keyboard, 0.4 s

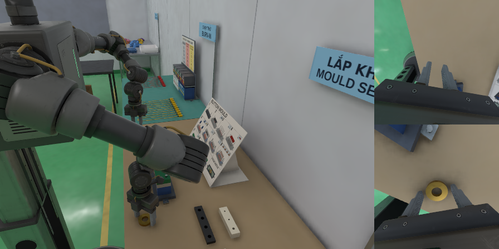R -160 711 599, 0 100 0, 86 0 -51, 68. L -272 586 1102, 0 100 0, 100 0 -9, 26. Base. Camera 728, 0 46 89, 100 0 0

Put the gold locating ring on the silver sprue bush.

R> f2 x29
